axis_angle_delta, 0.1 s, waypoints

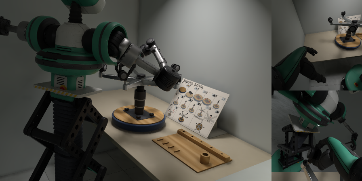R 271 -142 392, -27 18 -95, -61 73 31, 35, tips 13 22 123, 22 65 124, 5 79 125, -10 43 56, -22 41 51. L 372 521 375, -15 -46 -88, -95 30 1, 93, tips 15 7 124, 24 -101 125, 6 -101 125, -10 -40 66, -21 -39 59. Base. Camera -1068 -913 761, 85 44 -29, 47 -88 5

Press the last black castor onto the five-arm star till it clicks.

right position: 0.0 0.0 -0.7; rotation: 0.89 -0.46 -0.07 0.8; gripper: 2.0; thumb: 0.3 4.3 -1.9; index: 0.1 -0.7 -0.2; middle: 0.0 -3.4 -1.5; ring: 0.0 0.0 0.0; little: 0.1 -0.1 0.1
left position: 0.0 0.0 0.0; rotation: -0.66 0.63 0.40 0.2; gripper: 9.4; thumb: 0.0 0.0 0.0; index: 0.0 0.0 -0.1; middle: 0.0 -0.1 -0.1; ring: 0.0 0.0 0.0; little: 0.0 0.0 0.0
base: 0.0 0.0 0.0
